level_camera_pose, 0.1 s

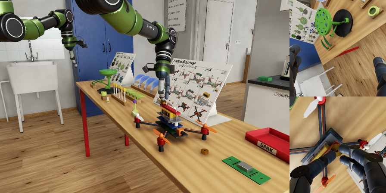R 76 223 779, 5 99 12, 27 -13 95, 5, tips 0 -12 145, 12 10 147, -12 10 147. L -390 83 1200, 21 70 68, -21 72 -66, 126, tips 0 75 145, 12 -74 147, -12 -74 147. Base. Camera 1148, 0 27 96, 100 1 0
R519556445505599512527487595005t500500500i500500500m500500500 L403521550521570568479572434126t500500500i500500500m500500500 B500500500

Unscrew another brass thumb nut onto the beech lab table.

R519556445511599507585487551004
